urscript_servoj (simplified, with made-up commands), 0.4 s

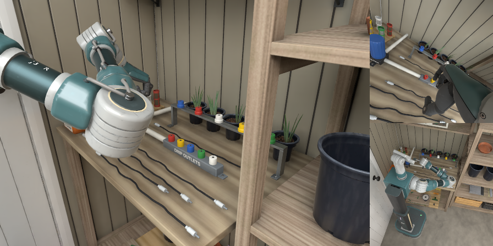R joints 54 40 -63 132 35 -95 73, 453 -38 200, -1 9 -100, 100 4 0, 30, tips 16 15 109, 16 75 108, 6 44 75, -10 41 66, -21 39 60. Torso joints 750. Base. Camera 154 -786 480, 49 77 -41, 84 -55 -2
servoj([0.9416, 0.7024, -1.1006, 2.2971, 0.6100, -1.6539, 1.2803])
rq_move(177)
set_thumb([0.016, 0.015, 0.109])
set_index([0.016, 0.075, 0.108])
set_middle([0.006, 0.044, 0.075])
set_ring([-0.010, 0.041, 0.066])
set_little([-0.021, 0.039, 0.060])
set_torso([0.750])
set_base([0.000, 0.000, 0.0000])

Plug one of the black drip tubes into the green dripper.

servoj([0.8799, 0.4822, -1.2313, 2.2759, 0.4324, -1.7165, 1.4071])
rq_move(207)
set_thumb([0.017, 0.023, 0.106])
set_index([0.017, 0.068, 0.108])
set_middle([0.006, 0.043, 0.075])
set_little([-0.021, 0.038, 0.060])
